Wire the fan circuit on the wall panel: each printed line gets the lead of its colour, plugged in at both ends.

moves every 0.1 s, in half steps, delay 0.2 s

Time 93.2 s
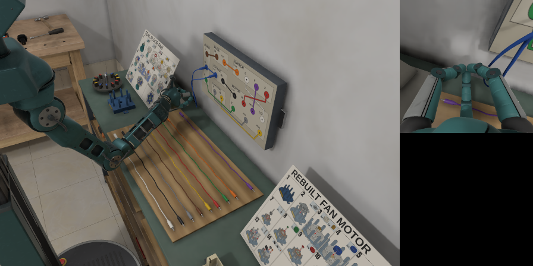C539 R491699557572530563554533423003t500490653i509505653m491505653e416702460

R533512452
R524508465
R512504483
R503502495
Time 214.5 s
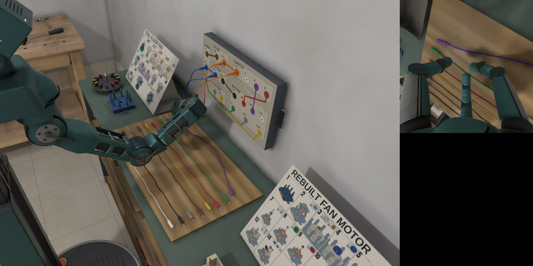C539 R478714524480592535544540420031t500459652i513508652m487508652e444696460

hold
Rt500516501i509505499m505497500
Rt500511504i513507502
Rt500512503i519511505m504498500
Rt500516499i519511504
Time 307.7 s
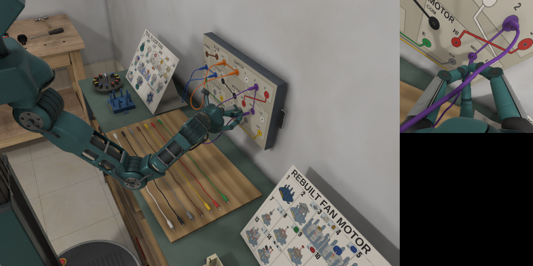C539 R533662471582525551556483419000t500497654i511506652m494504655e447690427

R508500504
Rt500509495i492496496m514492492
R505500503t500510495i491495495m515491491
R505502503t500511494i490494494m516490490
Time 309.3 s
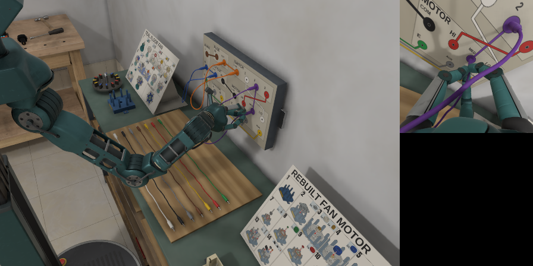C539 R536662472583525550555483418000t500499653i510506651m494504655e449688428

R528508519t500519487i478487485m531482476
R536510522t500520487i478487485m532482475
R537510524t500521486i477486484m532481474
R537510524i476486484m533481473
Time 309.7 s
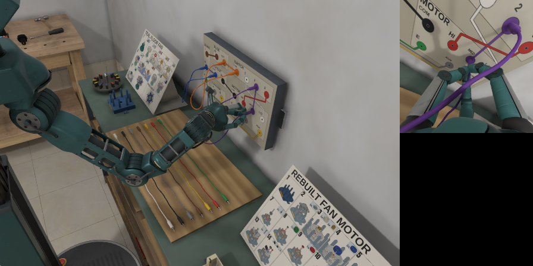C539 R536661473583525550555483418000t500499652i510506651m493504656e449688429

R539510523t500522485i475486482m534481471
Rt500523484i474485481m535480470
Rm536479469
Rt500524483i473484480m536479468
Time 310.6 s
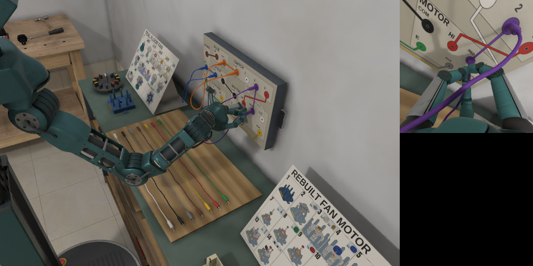C539 R536661473583525550554483418000t500500652i510506650m494504655e449687429

R500506500
R497506493
R495502491
R496498488
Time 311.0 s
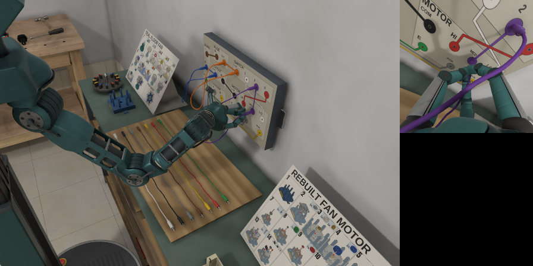C539 R536662474583525550555483418000t500501651i507504649m493504656e449688429

hold
hold
Ri471483476
R502500496
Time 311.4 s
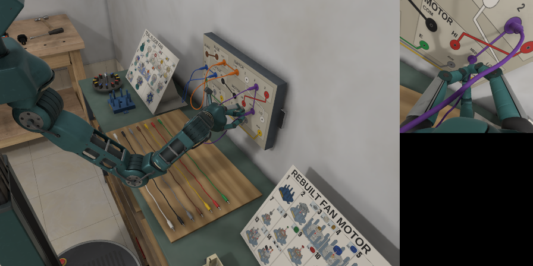C539 R535662473582525551555483419000t500501651i509505650m493504656e448689428

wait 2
R502500496t500524482
Rt500515488i478487484m530482474
Rt500497497i493496496m510494489
Rt500484501i504503502m495503496
Rt500483502i506503502m493504497
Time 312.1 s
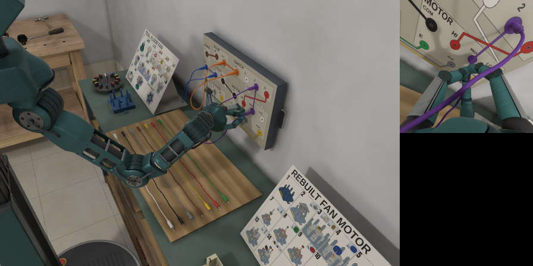C539 R535662473582525551555483419000t500501651i509505650m493504656e448689428

Rm493504498
Rt500495501m495503500
hold
Rm500500501
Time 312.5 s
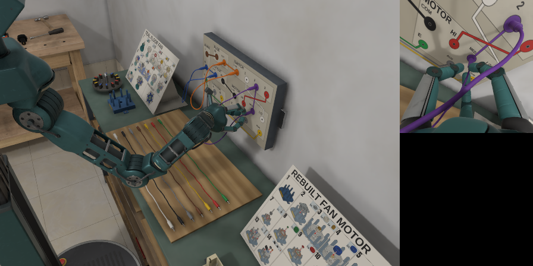C539 R535662472583525550555483418014t500484652i513508652m487507652e448689428

R500500500502500496500
R502500499505502491500
R503502500509504485500
R503502500511504481500
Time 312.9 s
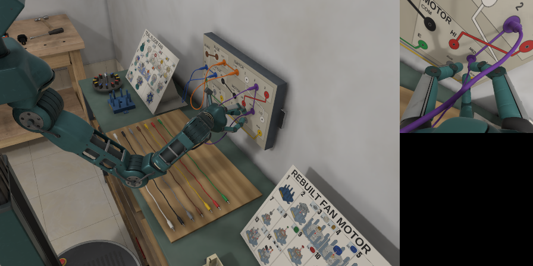C539 R535662472583523551555483418017t500483652i515508652m485509653e448689428

R503502500512504480500
R504502499512504480500
R503502500510504484500
R502500499507502489500
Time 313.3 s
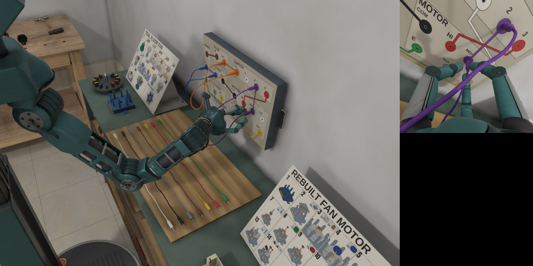C539 R536662472587508549550482415017t500483652i515508652m485508653e443693428

hold
R500500500500500497500
hold
hold
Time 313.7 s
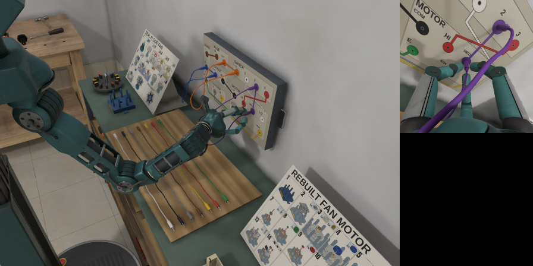C539 R537662472588500548548482414017t500483652i515508652m485508653e440696428

hold
hold
Rm501499500
R501500502t500505500i496498500m505497500
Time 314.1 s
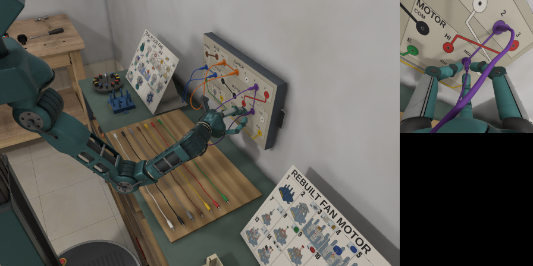C539 R537662472588500548547482414017t500483652i515508652m485508653e440696428

R503498503
Rt500505500i496498500m505497500
Rt500501500i499499499m502499499
Rt500505497i492495495m509495494
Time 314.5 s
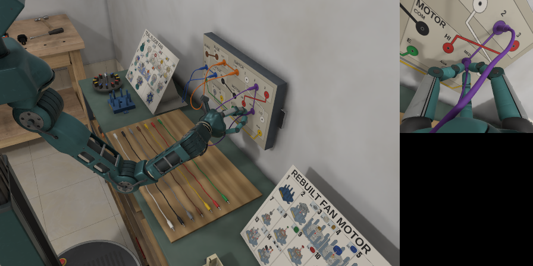C539 R537662472588500548547482414009t500488652i512507653m489506653e440696428

R501500502t500512493i484491489m517490488
R505500503t500518489i477487483m523487482
R509500505t500516491i479488486m521488485
R515500509t500516491i479488485m522487484
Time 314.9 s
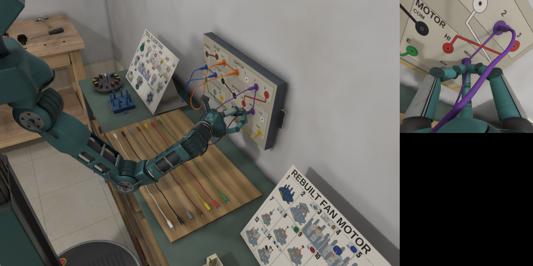C539 R537662473588500548547482414001t500491650i508505650m493504651e440695429

R520500512t500518489i476486482m525486481
R527502517t500521486i473485478m527484477
R531502519t500522485i472484477m529483476
R527502517
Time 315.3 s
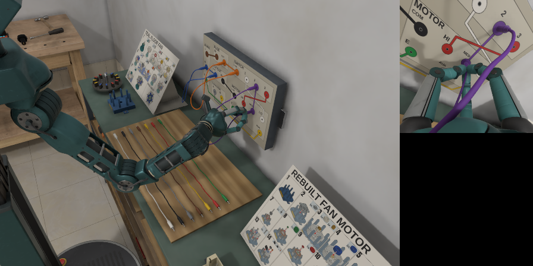C539 R538661473588500548548482414000t500492650i508504650m493504650e441695429

R528500519
hold
hold
hold
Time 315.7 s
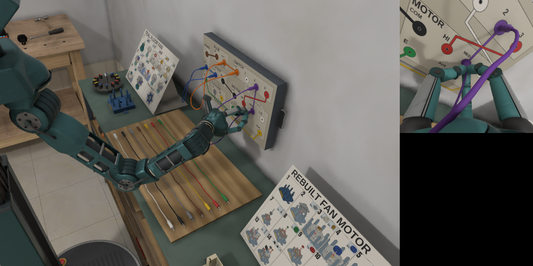C539 R539662473588500548548482414000t500492650i508504649m493504650e442694429

R513500510
R501500502
R497500500
R494500499
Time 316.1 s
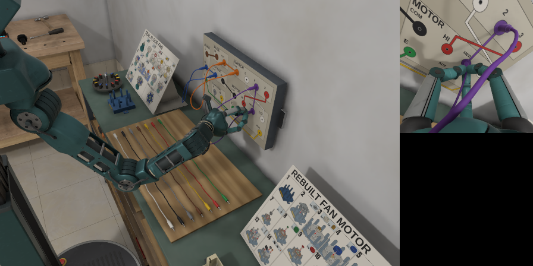C539 R539662473588500548547482414000t500492650i508504649m493504650e442694429

hold
R497498500
hold
hold
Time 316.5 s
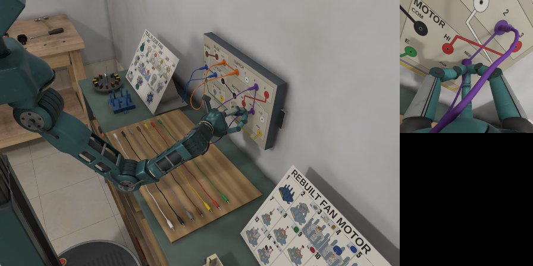C539 R538662473588500548547482414000t500492650i508504650m493504650e441695429

hold
Rt500519488i475486480m526485479
Rt500508495i487492491m513492490
Rt500495501i502501500m497502500
Rt500490502i508505502m491505502
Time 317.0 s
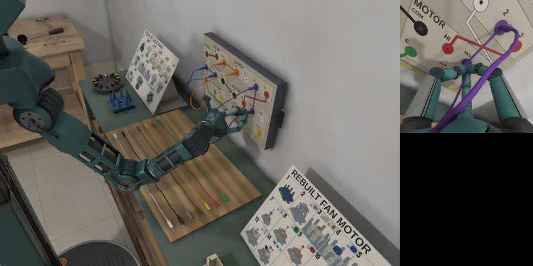C539 R538662473588500548547482414000t500492650i508504650m493504650e441695429

Rt500490503i509505503m490506503
Rt500493502m492505502
Rt500498500i503502501m497502500
hold
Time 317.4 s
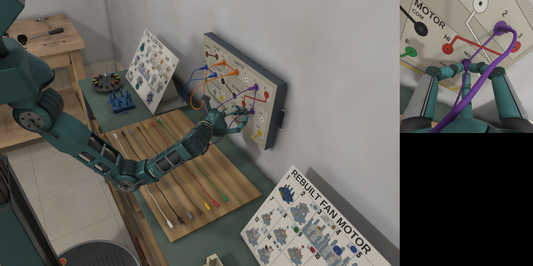C539 R538662473588500548547482414015t500483652i513508651m486508652e441695429

Rt500501500m501499500
R497500500i499500500
R491500495
R484500490
R473500483
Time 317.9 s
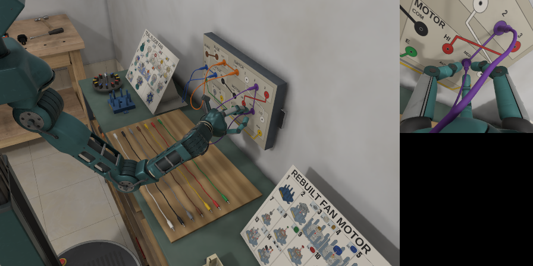C539 R538662473588500548547482414021t500482653i516509652m484509652e441695429

R461500477
R446500469
R433500462
R426500457
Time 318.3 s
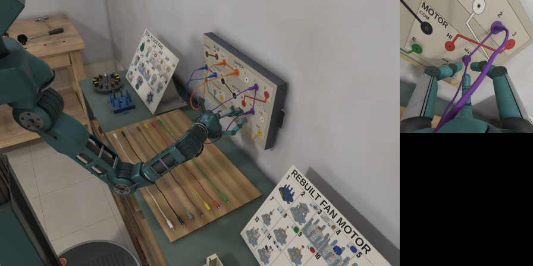C539 R532662470588500548547482414020t500482653i516509652m484509652e437698427

R425500455
R430498459
R438500465
R443502471
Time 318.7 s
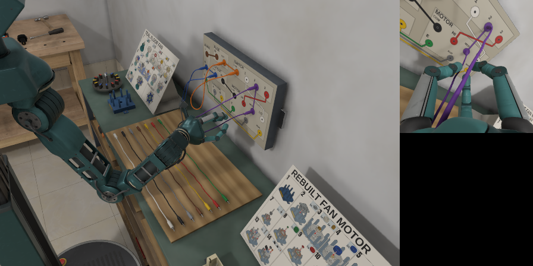C539 R517662462588500548547482414020t500482653i516509652m484509652e427704424

R440500474
R448496478
R463498486
hold
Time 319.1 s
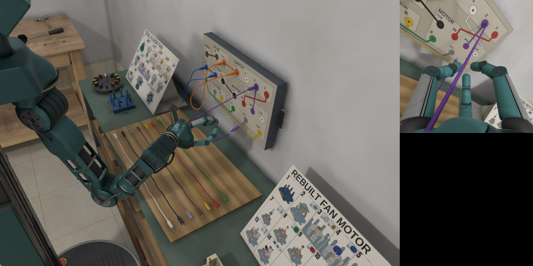C539 R510662457589503546546483413020t500482653i516509652m484509652e422706422

hold
hold
hold
hold
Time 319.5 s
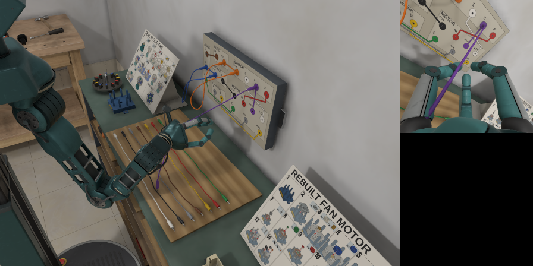C539 R506662455588502547547482413020t500482653i516509652m484509652e420707421

hold
Rt500500499
R490500498
hold
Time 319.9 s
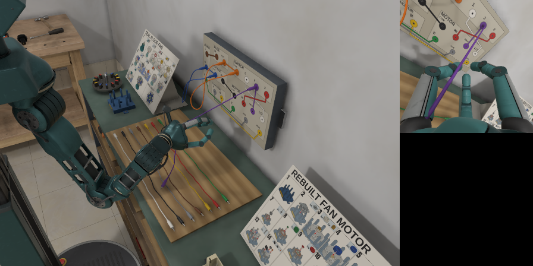C539 R506662455588501547547482413020t500482653i516509652m484509652e420707421

R493488498
R500474497
R512460493499496496500
R527452489496496495500t500500501
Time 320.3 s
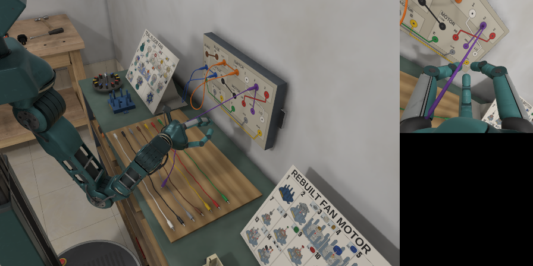C539 R506661455588501547547482413020t500482652i516509652m484509652e421706421

R543454483
R553460480497498497500
R558466476497498497500
R557470475495498497500
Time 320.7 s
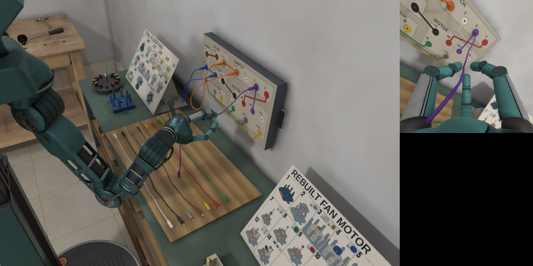C539 R511652453587501549548480415020t500482653i516509652m484509652e431701418

R557476472
R560480472497500497500
R561484474497498497500
R562488475496498498500
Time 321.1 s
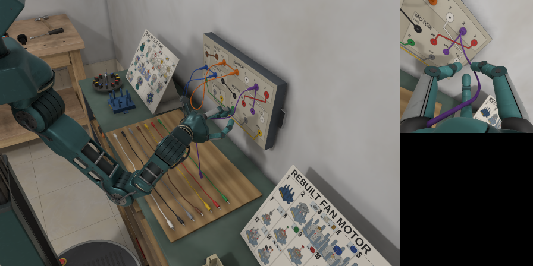C539 R523646447586500550549476416020t500482653i516509652m484509652e442693414

R562490475496500498500
R564492477496500498500
R566496480496500498500t500500499
R566500483496500498500
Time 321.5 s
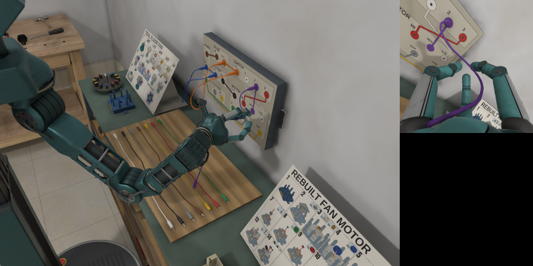C539 R536643441586500552550474417020t500482653i516509652m484509652e450684410

R565504488496500498500
R564506497496500498500
R555508504
R540508509497500500500
